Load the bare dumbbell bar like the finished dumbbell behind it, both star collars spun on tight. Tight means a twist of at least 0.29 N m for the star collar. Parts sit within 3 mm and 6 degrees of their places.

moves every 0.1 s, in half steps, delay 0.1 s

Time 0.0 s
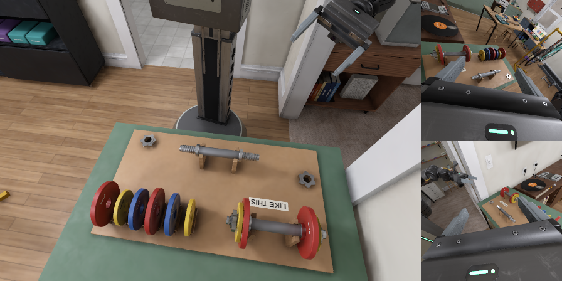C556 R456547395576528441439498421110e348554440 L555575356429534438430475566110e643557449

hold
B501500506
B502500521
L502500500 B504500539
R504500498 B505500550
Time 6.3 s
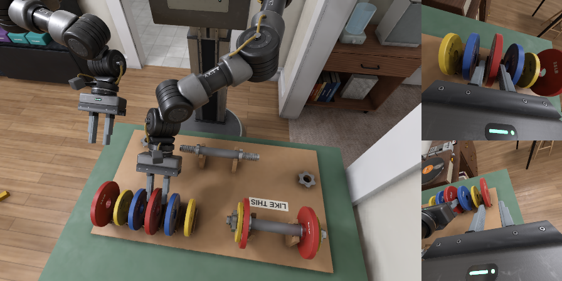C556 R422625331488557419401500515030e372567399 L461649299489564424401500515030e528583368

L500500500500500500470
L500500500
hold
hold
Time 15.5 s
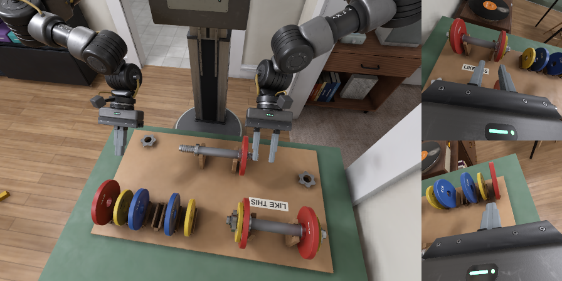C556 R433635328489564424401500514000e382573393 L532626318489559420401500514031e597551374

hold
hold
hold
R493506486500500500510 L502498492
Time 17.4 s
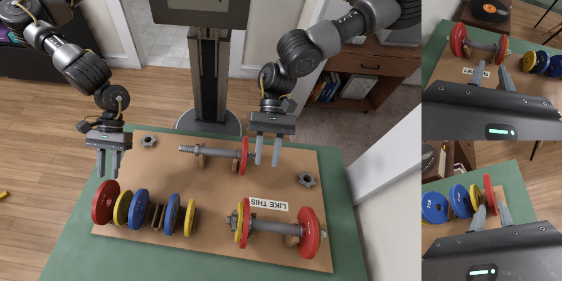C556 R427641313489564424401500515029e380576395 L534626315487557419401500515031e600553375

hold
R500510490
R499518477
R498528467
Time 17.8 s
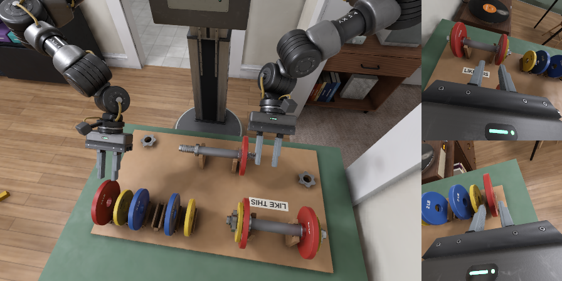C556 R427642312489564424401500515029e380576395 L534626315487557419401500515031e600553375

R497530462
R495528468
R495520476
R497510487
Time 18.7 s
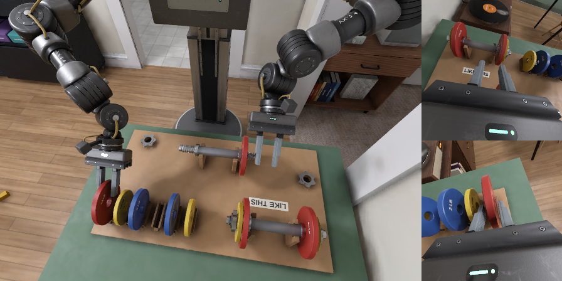C556 R426649304489564424401500515028e385580393 L534626315487557419401500515031e600553375

hold
hold
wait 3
R501482502
R503462505
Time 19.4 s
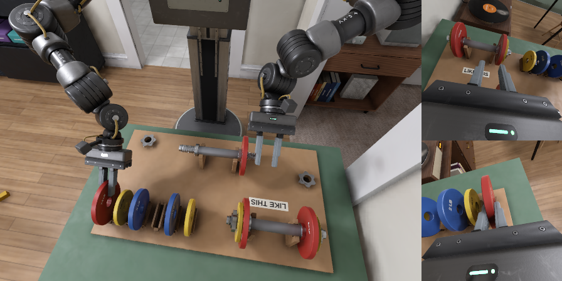C556 R426649304489564424401500515013e385580393 L534626315487557419401500515031e600553375

R504438509
R508422518e485458501
R513428550e480462508
R521448577e477478509
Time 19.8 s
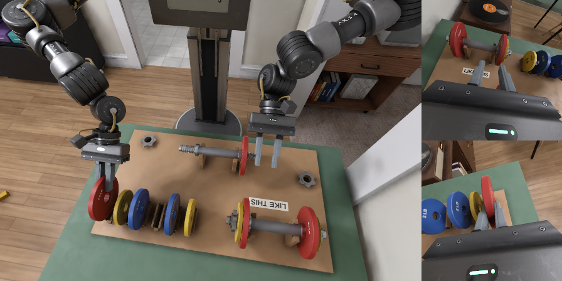C556 R427639307489566426401500515014e382574393 L534626314487557419401500515031e600553375

R531472596e488492505
R540486602496500499500e507502497
R559490596e540488477
R580494587498500500500e586460459
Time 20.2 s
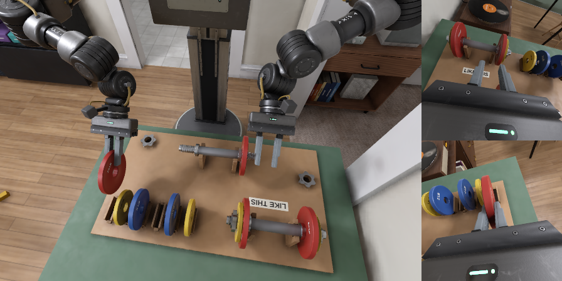C556 R431636324489566426401500515014e381573394 L533626314487557419401500515031e600553376

R596496572e625436451
R605502560500500500500e646428456
R606504554e657436469
R602506549e665440481
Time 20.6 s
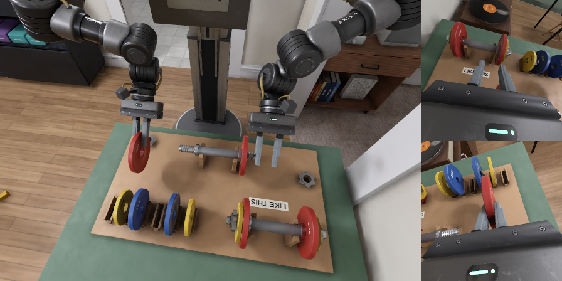C556 R452637340489567427401500515013e411561384 L534626314488557419401500515031e600553375

R585508541498500501500e645448495
R567512528e618460505
R549514518498500500500e588472509
R535516510e572486509
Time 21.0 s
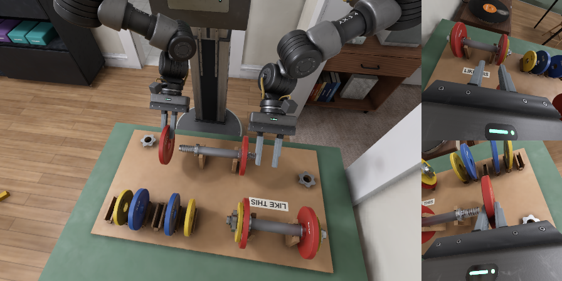C556 R468641347489568427401500515014e435553384 L534626315487557419401500515031e600553376

R518506504e542492506
Re518498502
hold
hold
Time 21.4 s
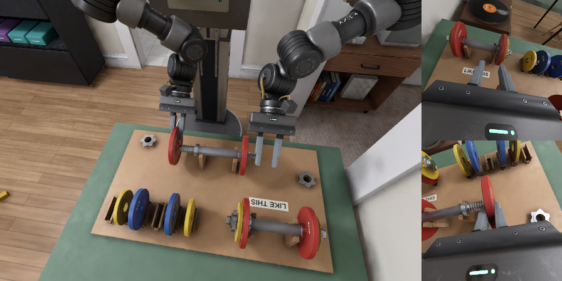C556 R471643347489568427401500515014e439552384 L534626314487557419401500515031e600553375

R500494502496500501500
hold
hold
R506498499496498501500
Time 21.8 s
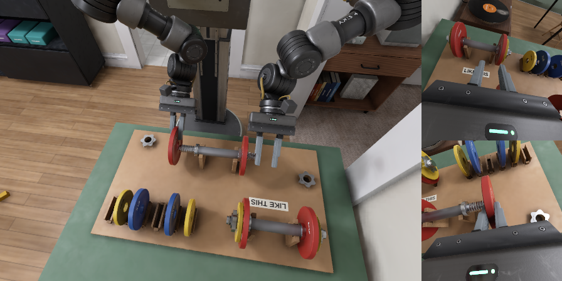C556 R471643347489567427401500515014e440553384 L534626314487557419401500515031e600553375

R514502495494498501500
R524502493
R534496496
R544492498e537498509
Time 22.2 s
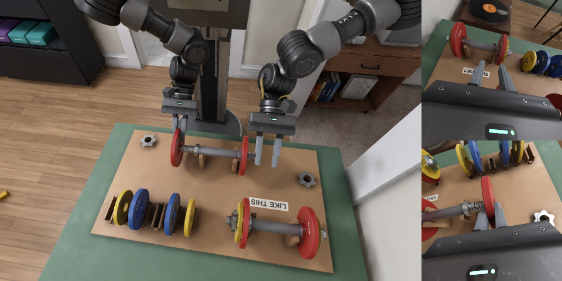C556 R474645346489566426401500514014e443555385 L534626314488557419401500515031e600553375

R548492497e541500510
R544492496e537504509
R536492496e531504507
R523494499e521504505
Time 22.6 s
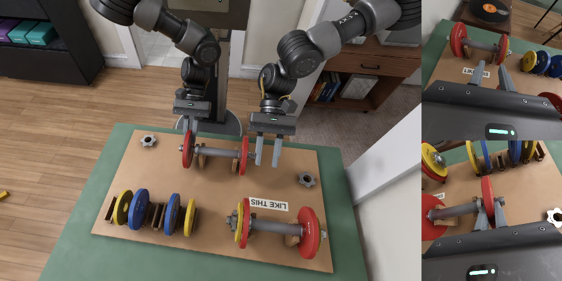C556 R483645345489566426401500514014e450556386 L534626315487557419401500515031e600553375

Re512500503
L500498502
hold
hold
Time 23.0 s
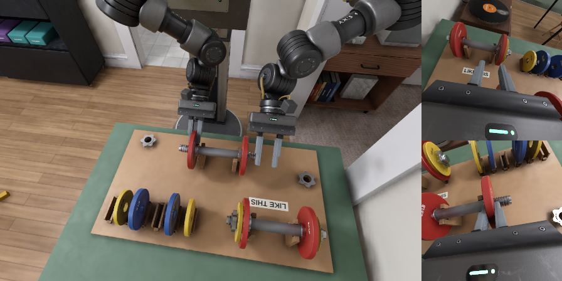C556 R485645345489566426401500514014e451556386 L534626314487557419401500515031e600553375

hold
hold
R501490504
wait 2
R500492502
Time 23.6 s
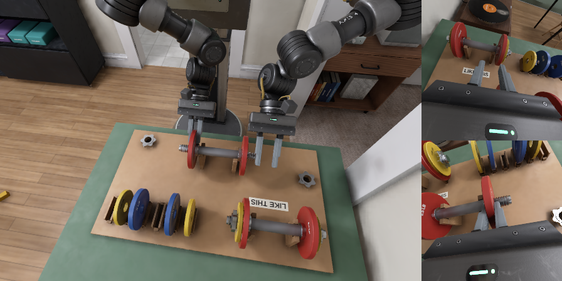C556 R485644345489567426401500514014e451556386 L534626314487557419401500515031e600553375

hold
hold
R500498500500500500510
R500498500500500500506
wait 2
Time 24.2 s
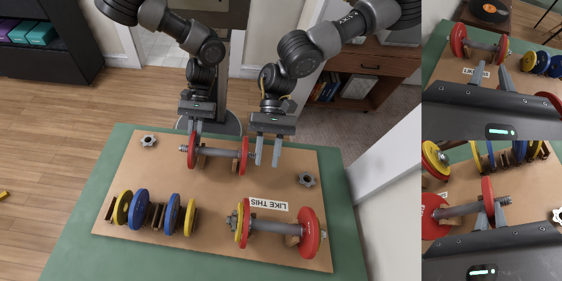C556 R485644344489567426401500514022e450555386 L534626315487557419401500515031e600553375

R501494504
R499480504
R499460504 L490500500
R495442503498500501500e498448508 L473500500504500499500
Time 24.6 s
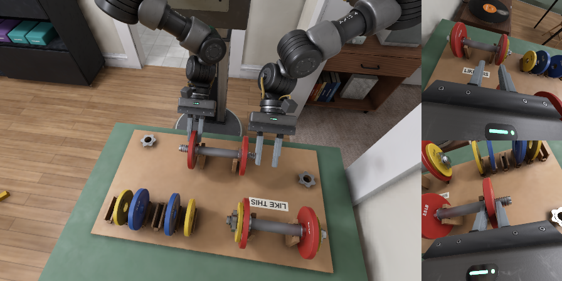C556 R485641345489567426401500514020e450553387 L534626315487557419401500515031e600553375

R479438495e488436509 L445502497509500498500
R449450480496500501503e460446503 L417506493511500496500
R424466466494500501505e432464494 L396510490515500497500
R407478459494500501500e416478490 L383510489517498498500
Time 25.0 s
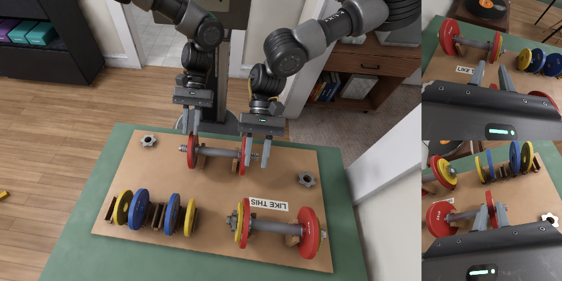C556 R480631343489565424401500514020e443542387 L522627314488562423401500516031e583551368

R401484456492500500507e409484493 L383514489515498497497
R403486457491500502500 L388522486513500497497
R409484458491500502500 L400536479511500498500
R417484462494500501500 L412548471509500498500
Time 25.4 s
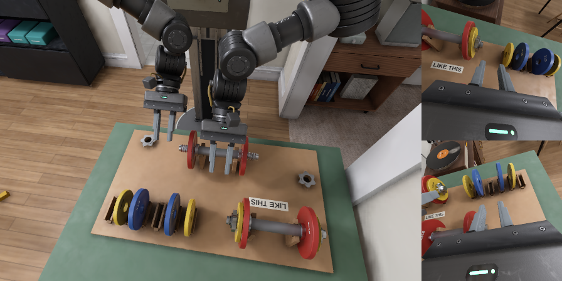C556 R460627334489560421401500514027e424540386 L499631311490570429401500515028e559553364

R429488469494500501503 L431550471
R448492477e434514503 L454542477
R470494487e451520501 L477526486
L495510495
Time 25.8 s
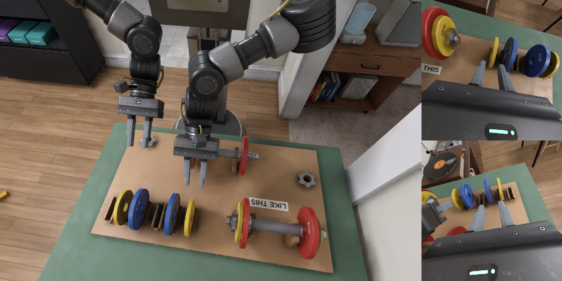C556 R448625329488558419401500514030e413540387 L486639306491572432401501515028e548559363

R500498500498500500500
hold
hold
hold
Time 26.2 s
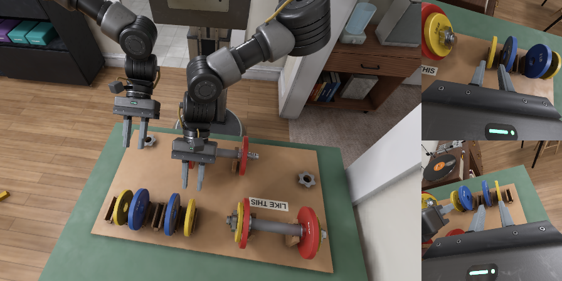C556 R447625328488557419401500514030e409542387 L486640305490572431401501515028e547561363

hold
R500502500 L500500500
hold
hold
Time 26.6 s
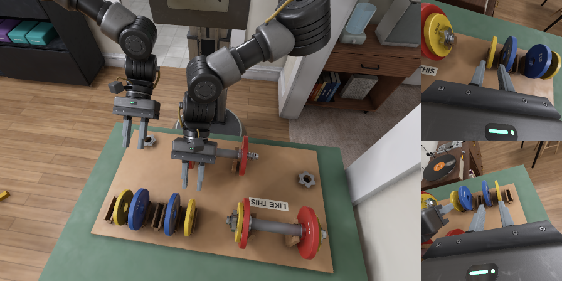C556 R446625328488557419401500514030e409542387 L486640305490572431401501515028e547561363

hold
L500510490
L499520479500500502500
L497532469
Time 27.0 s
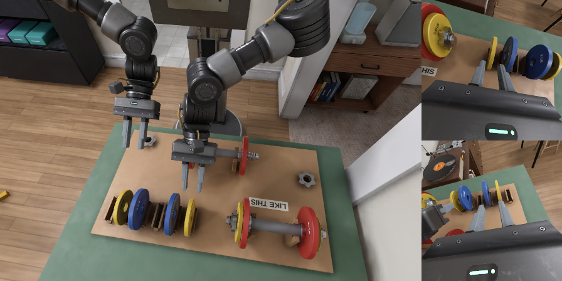C556 R446625328488557419401500514030e409542387 L485642303490572431401500515028e547562363

R500500498 L498538465
L497534469
L495526476
L497512487
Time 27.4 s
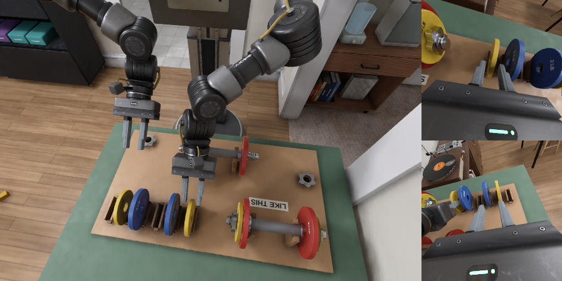C556 R446625328488557419401500514030e409542387 L485649297490572431401500515028e544568363

hold
hold
L502500500500500500472
L500500500
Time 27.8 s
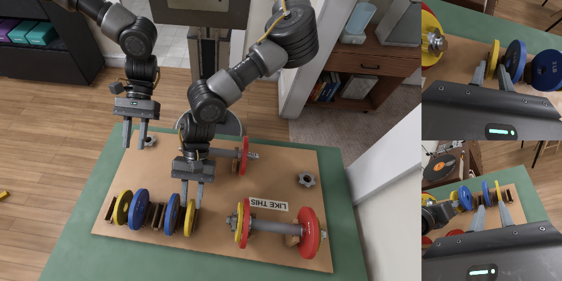C556 R446625328488557419401500514030e409542387 L485650296490572431401500515028e544569363

hold
hold
hold
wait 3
L500482502
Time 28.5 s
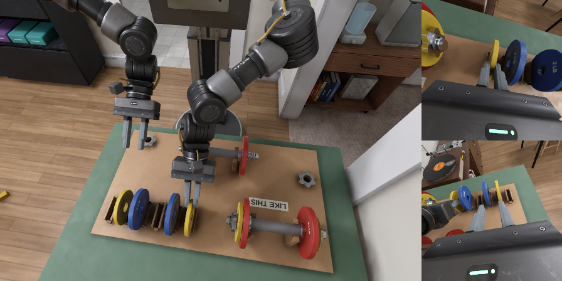C556 R446625328488557419401500514030e409542387 L485650296490572431401500515011e543569363

L501462504e505470497
L501438506e510452502
L502424517
L504418536
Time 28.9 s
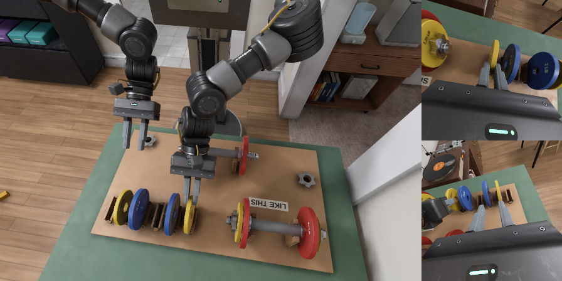C556 R446626327488557419401500514030e409542387 L485643297490573432401500515011e544564363

L506418555
L510420570
L519422576
L543430570e549440510
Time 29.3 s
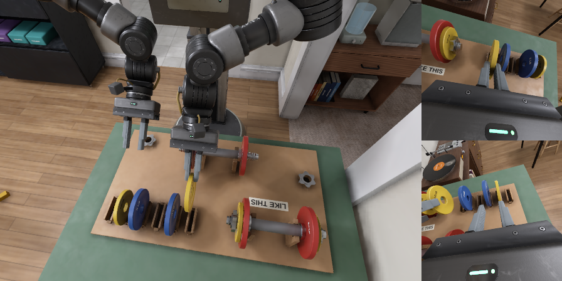C556 R446625327488557419401500514030e409542387 L487625310490572432401500515011e550550364

L573444554496500501500e571448511
L600466530494500501500e596468512
L613488508e614492515
L619500493494500501500e623510519
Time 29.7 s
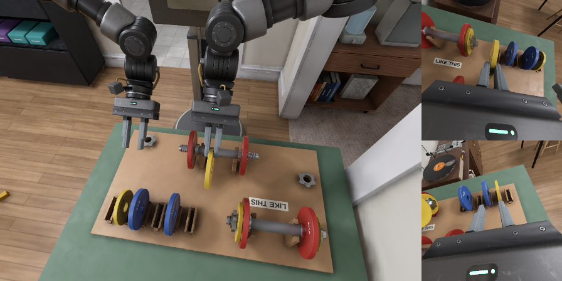C556 R446625328488557419401500514030e409542387 L505618318489571430401500515011e568543367

L617502491e627512528
L618504497494500501500e623516535
R498500501 L614506504494500501500e621522543
R495508495 L601524526494500501500e609532544
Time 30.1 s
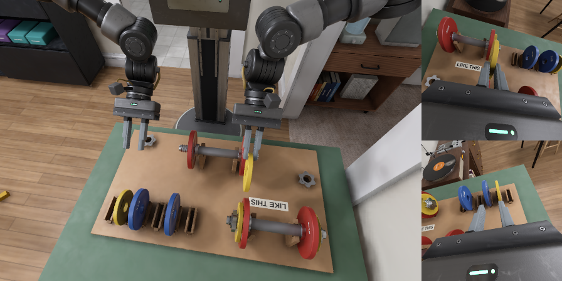C556 R446626327488557419401500514030e409542387 L528620316489569428401500515011e593547373

R489522485 L584546546494498501500e587542539
R482542471e479542495 L554564566e561550529
R475556459500500500497e464564496 L529570577e534550514
R470564454e466568496 L511568577e514548503
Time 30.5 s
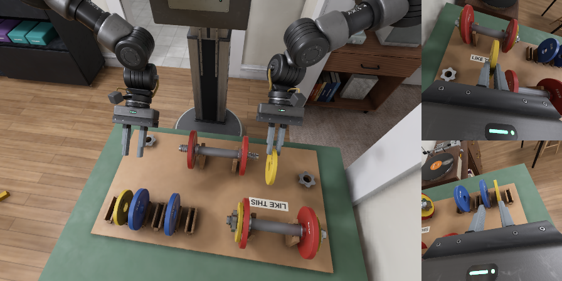C556 R444631323488557419401500514030e407546386 L541630326489567426401500515011e605553379

R471562456500500500500e469566501 L502562570e500546498
R479548468e473556502 L494548552e488536491
R489530479500500500500e483540502 L488532532e480522487
R494514490 L490514514e484510490
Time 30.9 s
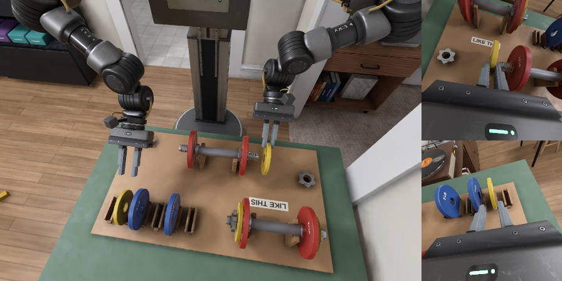C556 R439643315487557419401499515027e400561386 L541642339489567427401500515011e605563377

Le493504496
hold
hold
hold
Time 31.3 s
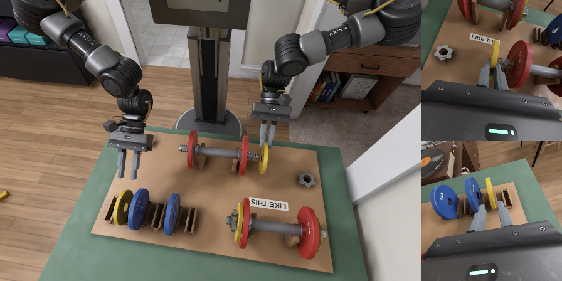C556 R439644314488557419401500515027e400561386 L540643339489567427401500515011e604564377

hold
hold
L498494501
hold
hold
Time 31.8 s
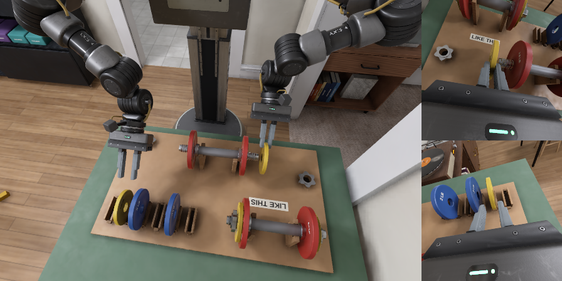C556 R439644314488557419401500515027e400561386 L540643339489567427401500515011e604564377

hold
R498508489 L489496502498502500500
R497516477 L479496503496502499500
R494524466500500498500e500528500 L470496505e443486470
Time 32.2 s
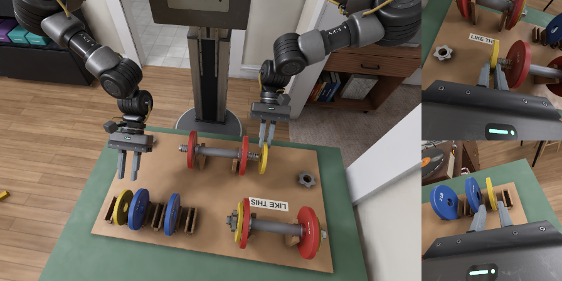C556 R439645313487557419401499515027e400562386 L539643339489567427401500515011e603563376

R493528461e496540499 L466496506e434482468
R492526465 L466494506e431484469
R496518474 L468494505e436488475
R499508487 L481496504e459492484
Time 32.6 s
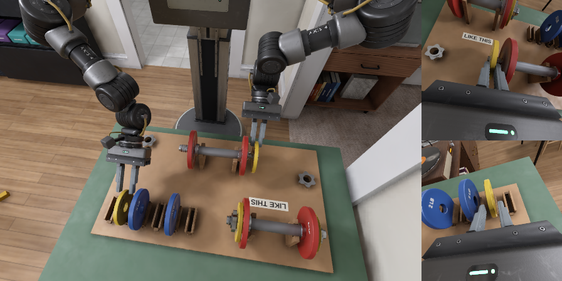C556 R438650305488558419401500515027e401569386 L531643340489567426401500515011e588560369

Le482494496
hold
hold
hold
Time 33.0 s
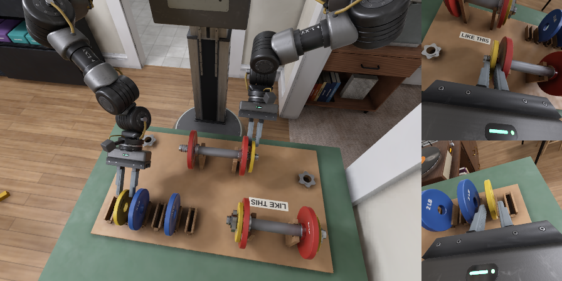C556 R438651304488558419401500515027e401569386 L531643340489567426401500516011e586560368

R500500500
R500500500500500500473 L500498500500500500510
L500498500500500500505
hold
hold
